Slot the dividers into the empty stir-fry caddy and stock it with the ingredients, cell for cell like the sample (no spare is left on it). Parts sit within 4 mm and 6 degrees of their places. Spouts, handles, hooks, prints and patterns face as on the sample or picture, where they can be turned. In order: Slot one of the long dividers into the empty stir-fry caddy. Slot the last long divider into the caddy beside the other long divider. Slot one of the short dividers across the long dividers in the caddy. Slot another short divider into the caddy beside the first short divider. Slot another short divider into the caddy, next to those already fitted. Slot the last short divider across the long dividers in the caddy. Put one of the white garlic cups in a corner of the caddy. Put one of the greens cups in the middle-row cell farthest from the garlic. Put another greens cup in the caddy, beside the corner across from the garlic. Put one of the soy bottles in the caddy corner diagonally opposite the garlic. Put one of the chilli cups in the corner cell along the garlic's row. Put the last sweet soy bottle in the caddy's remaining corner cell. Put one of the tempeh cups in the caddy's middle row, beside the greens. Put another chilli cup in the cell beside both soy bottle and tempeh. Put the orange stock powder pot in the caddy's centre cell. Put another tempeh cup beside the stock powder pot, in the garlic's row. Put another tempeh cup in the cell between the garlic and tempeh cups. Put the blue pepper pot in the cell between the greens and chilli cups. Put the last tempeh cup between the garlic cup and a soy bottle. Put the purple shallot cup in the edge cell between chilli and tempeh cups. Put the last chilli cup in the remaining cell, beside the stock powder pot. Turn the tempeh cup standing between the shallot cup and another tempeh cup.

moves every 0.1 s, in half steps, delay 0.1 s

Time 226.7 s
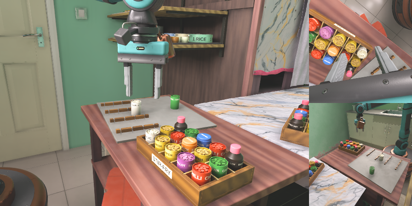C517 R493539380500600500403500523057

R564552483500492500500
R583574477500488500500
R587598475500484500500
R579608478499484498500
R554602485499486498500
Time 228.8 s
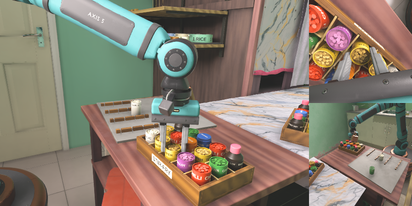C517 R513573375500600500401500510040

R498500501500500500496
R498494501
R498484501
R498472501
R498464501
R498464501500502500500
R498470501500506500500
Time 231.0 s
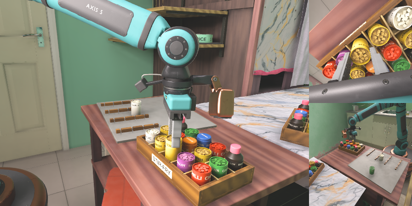C517 R513567375500600501498499600040

R496496501498566501500
R498500501498548501500
R498504501499530498500
R498516501
R498524501500506500500
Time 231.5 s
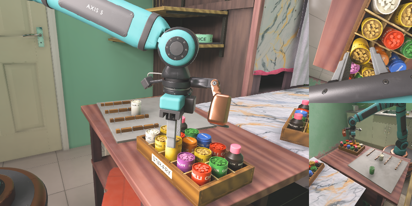C517 R513567375500600500536500593040

R498528501
R498528501
R498520501
R498512501
hold
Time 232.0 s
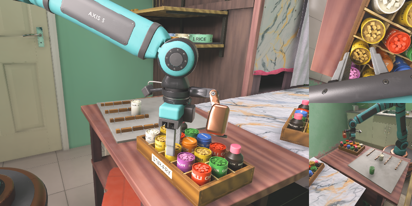C517 R513573375499600500537500593040

R498502501
hold
hold
R498496501
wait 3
R498498501500500500510
R498498501500500500506
hold
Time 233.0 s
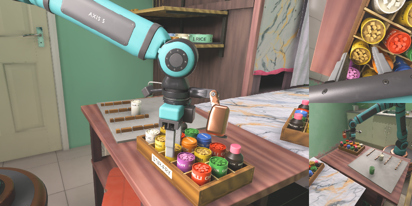C517 R513573375499600500537500593049

hold
R498496501499496498500
R496498501499484498500
R496498501499470498500
R496498501500460500500
R498498501500460500500
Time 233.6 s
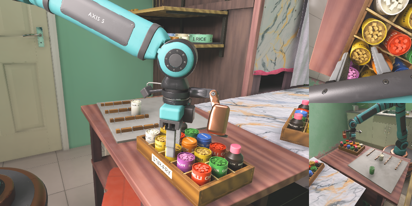C517 R513573375500600500531500595046

R498498501500472500500
hold
hold
hold
hold
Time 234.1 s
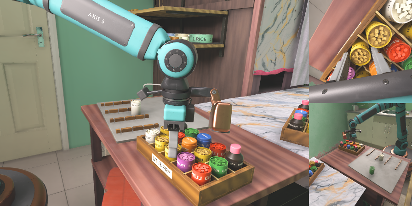C517 R513573375500600500513500599046

R498496501500500500491
hold
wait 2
R498496501500502500496
R498492501500504500500
R498490501500512500500
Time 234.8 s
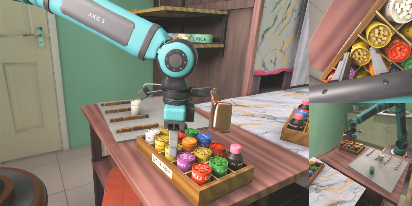C517 R513573375500600500513500599039

R498492501500524500500
R498494501500532500500
R498498501500536500500
R498500501499530498500
R498502501499520498500
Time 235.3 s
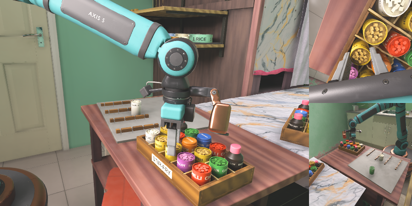C517 R513572375500600500530500595039

R496502501
hold
hold
R498498501
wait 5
R497500499
hold
hold
R498500501500500500510
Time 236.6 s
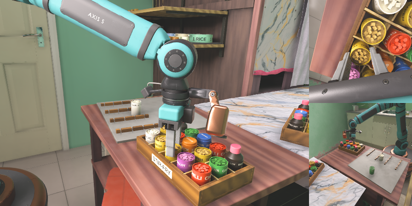C517 R513573375500600500536500593039

R498500501500500500507
hold
hold
R498490501
R498474501
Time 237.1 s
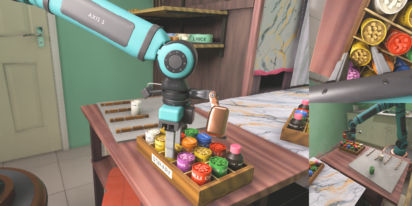C517 R513574375500600500536500593046

R497450499
R495418498
R487394494500500500514
R473380489
R454380478
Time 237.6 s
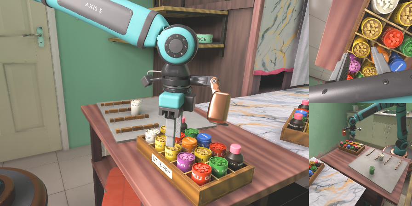C517 R513563374500600500536500593051

R435392468
R419408457
R406428451
R404448451
R417466458
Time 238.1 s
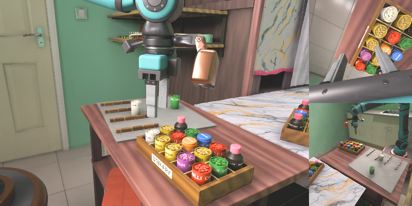C517 R500543368500600500536500593060

R438480469
R464488483
hold
R493496498
hold
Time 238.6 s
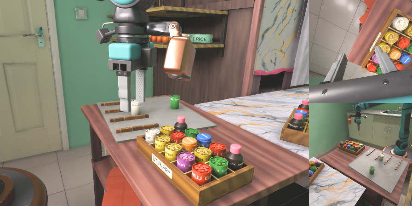C517 R489539362500600500536500593060

hold
hold
hold
hold
hold
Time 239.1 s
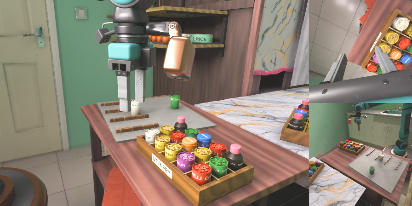C517 R489539362500600500536500593060

hold
hold
hold
hold
hold
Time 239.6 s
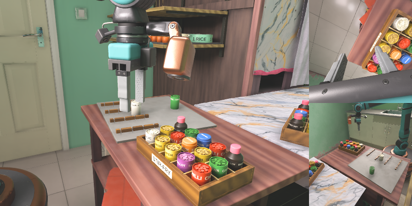C517 R489539362500600500536500593060

done
